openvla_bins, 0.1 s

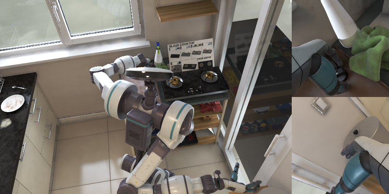R 583 443 1440, 73 -43 54, 68 59 -44, 119, tips 21 -14 152, 30 130 154, 6 130 155. L 16 -261 2428, 7 67 74, -21 74 -64, 50, tips 22 -23 153, 30 -93 155, 6 -93 154. Base. Camera 1660, -8 -66 -74

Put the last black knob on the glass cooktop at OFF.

128 128 128 128 128 128 255 128 128 128 128 128 128 128 128 128 128 128 128 128 128 128 106 128 128 128 128 128 128 128 128 128 128 128 128
